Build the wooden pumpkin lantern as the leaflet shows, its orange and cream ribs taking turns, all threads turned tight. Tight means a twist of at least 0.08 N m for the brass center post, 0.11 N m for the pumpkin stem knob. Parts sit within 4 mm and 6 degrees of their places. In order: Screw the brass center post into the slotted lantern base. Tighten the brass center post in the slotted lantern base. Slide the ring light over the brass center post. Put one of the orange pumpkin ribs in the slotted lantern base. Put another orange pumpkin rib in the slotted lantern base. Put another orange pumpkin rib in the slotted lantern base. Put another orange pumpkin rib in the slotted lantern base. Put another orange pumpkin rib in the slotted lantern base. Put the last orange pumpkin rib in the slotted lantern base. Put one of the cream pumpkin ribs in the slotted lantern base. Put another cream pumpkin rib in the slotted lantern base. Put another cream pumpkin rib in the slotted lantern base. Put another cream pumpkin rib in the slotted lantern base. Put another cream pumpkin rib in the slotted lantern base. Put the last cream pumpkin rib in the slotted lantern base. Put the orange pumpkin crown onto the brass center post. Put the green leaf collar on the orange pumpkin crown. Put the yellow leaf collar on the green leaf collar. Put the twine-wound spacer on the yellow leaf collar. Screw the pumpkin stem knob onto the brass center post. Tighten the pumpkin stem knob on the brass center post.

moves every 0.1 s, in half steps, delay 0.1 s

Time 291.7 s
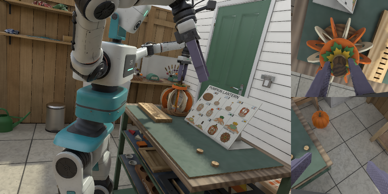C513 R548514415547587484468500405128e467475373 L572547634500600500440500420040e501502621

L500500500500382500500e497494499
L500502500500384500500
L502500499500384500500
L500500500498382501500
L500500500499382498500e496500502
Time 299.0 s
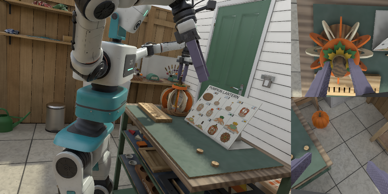C513 R548514415547587484468500405128e467475373 L572547634500600500563500422040e502502621

L500500500500382500500
L500500500500384500500
L500500500499384498500e496496502
L500500500500384500500
L502500499500384500500
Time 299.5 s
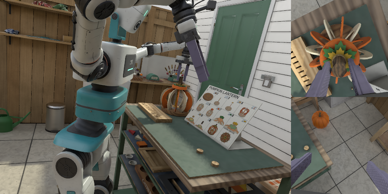C513 R548514415547587484468500405128e467475373 L572548634500600500598500521040e501502621

L500500500500382500500
L498500501499382498500e496494502
L500500500499392498460
L500500500500432500500
L500500500
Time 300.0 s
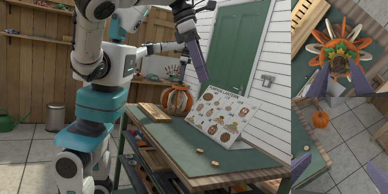C513 R548514415547587484468500405128e467475373 L572547634500600500527500596040e501501621

L500500500500496500500
hold
hold
hold
hold
L500500500500550500500
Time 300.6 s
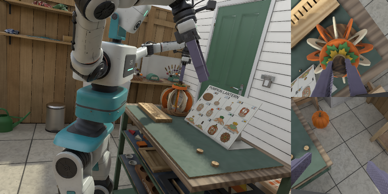C513 R548514415547587484468500405128e467475373 L572548634500600500516500599026e501501621

L500500500500600500500
L500500500500616500500
L502500499500616500500e502500499
L500500500500616500500
L500500500500616500500e500498500
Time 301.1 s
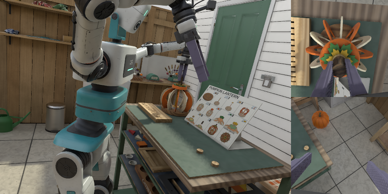C513 R548514415547587484468500405128e467475373 L572548634500600500588500547026e502502621

L500500500500618500500
L500500500500618500500
L500500500500616500500e497496499
L500500500500616500500
L500500500500618500500
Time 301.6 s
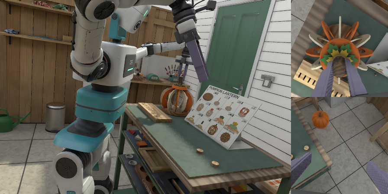C513 R548514415547587484468500405128e467475373 L572548634500600500582500442026e501502621

L500500500500618500500
L500500500500618500500
L500500500500618500500e500498500
L500500500500616500500
L500500500500616500500
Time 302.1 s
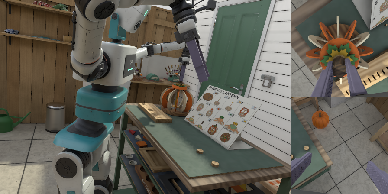C513 R548514415547587484468500405128e467475373 L572548634500600500484500401026e502502621

L500500500500618500500e500498500
L500500500500618500500
L500500500500616500500
L500500500500616500500
L500500500500618500500e500500500
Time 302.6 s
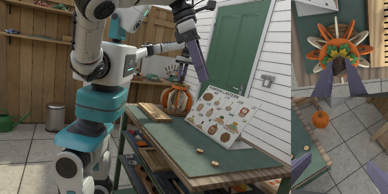C513 R548514415547587484468500405128e467475373 L572548634500600500405500470026e502503621

L500500500500618500500
L500500500500616500500
L500500500500616500500e500498500
L500500500500618500500
L500500500500610500514
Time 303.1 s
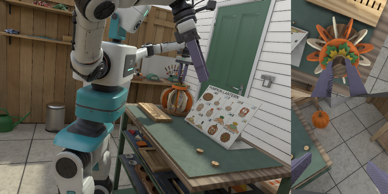C513 R548514415547587484468500405128e467475373 L572548634500600500430500572026e502503621

L500500500500568500500
hold
hold
L500500500500500500500
hold
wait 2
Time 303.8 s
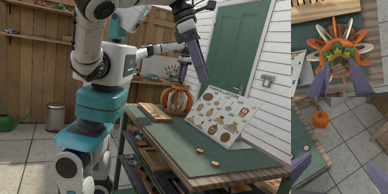C513 R548514415547587484468500405128e467475373 L572548634500600500465500594040e502503621

L500500500500450500500e497494499
L500500500500402500500
L500498500500384500500
L500500500500384500500
L500500500500384500500e500496500
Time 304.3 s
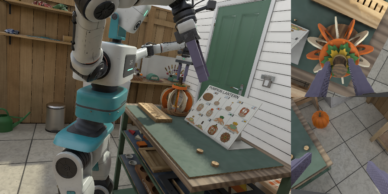C513 R548514415547587484468500405128e467475373 L572548634500600500413500550040e502503621

L500500500500382500500
L500500500500382500500
L500502500500384500500e500498500
L500500500500384500500
L500498500500382500500
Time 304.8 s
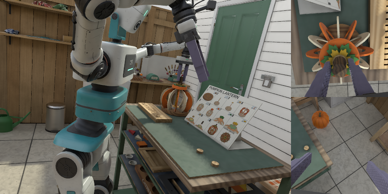C513 R548514415547587484468500405128e467475373 L572548634500600500416500445040e501503621

L500500500500382500500e502496499
L500500500500384500500
L500500500500384500500
L500500500500382500500e497500499
L500500500500382500500
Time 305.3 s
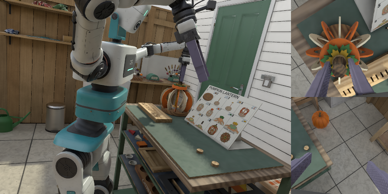C513 R548514415547587484468500405128e467475373 L572548634500600501512501401040e502502621

L500500500499384498500
L500500500499384498500e498496501
L500500500498384501500
L500498500498382501500
L500502500500382500500
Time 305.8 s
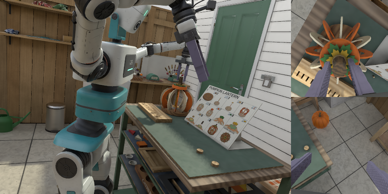C513 R548514415547587484468500405128e467475373 L572548634500600500594500466040e501502621

L500500500500384500500e496498500
L500500500500384500500
L502498499499382498500
L500502500500382500500e496498500
L500500500500384500500
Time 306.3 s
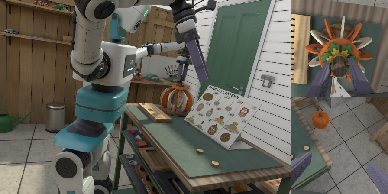C513 R548514415547587484468500405128e467475373 L572548634500600500572500570040e502502621

L500498500500392500460
L498500501500432500500
L500502500500476500500
hold
hold
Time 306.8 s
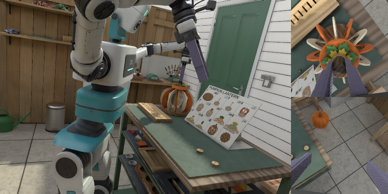C513 R548514415547587484468500405128e467475373 L572548634500600500517500599026e501502621

hold
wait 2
L500500500500548500500
L500500500500598500500e500498500
L500500500500616500500
L500500500500616500500
